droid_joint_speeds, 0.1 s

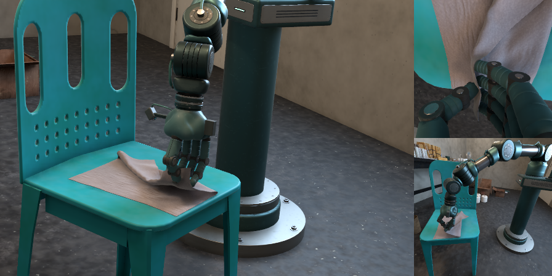R joints -45 91 38 0 41 -160, 580 566 495, 12 11 -99, -90 -42 -16, 0, tips 0 -16 142, 35 -5 144, 12 -3 146, -12 -3 146, -35 -5 144. Camera 1294 1732 1066, -52 -79 -33, -85 53 8

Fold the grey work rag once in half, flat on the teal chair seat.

[0.01, -0.02, -0.02, -0.01, -0.16, 0.00, 1.00, 0.000, 0.000, 0.000, 0.000, 0.000, 0.000, 0.000, 0.000, 0.000, 0.000, 0.000, 0.000, 0.000, 0.000, 0.000]
